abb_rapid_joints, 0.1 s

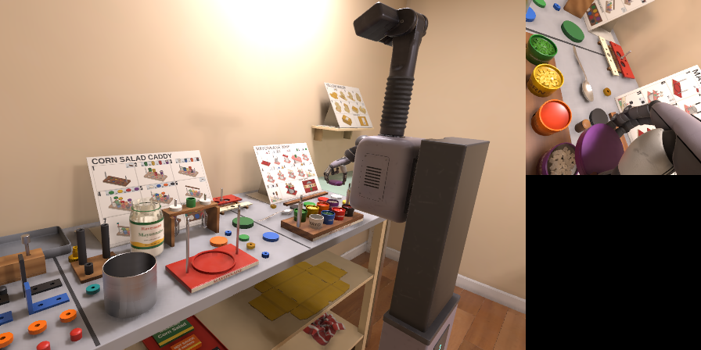R joints 124 106 62 123 -86 -63 -15, 390 -307 1011, 0 0 -100, 85 53 0, 52, tips 13 5 105, 21 69 105, 6 70 105, -8 36 46. Torso joints 814. Base. Camera -291 806 1317, 69 -68 -23, -69 -72 6
MoveAbsJ [124.2,106.4,61.8,123.4,-86.3,-63.1,-14.7], vmax, fine, tool0;
g_MoveTo 52.2;
Set_thumb [12.7,4.6,104.6];
Set_index [20.5,69.1,105.3];
Set_middle [5.8,69.8,105.0];
Set_ring [-8.2,36.0,46.5];
Set_torso [813.6];
Set_base [0.0,0.0,0.0];

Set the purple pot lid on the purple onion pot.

MoveAbsJ [120.4,106.9,54.5,122.7,-90.5,-53.6,-17.2], vmax, fine, tool0;
g_MoveTo 37.2;
Set_thumb [14.5,31.6,100.9];
Set_index [19.1,55.7,103.5];
Set_middle [5.0,57.0,102.1];
Set_ring [-8.2,35.5,46.8];
Set_base [0.1,-0.1,0.0];
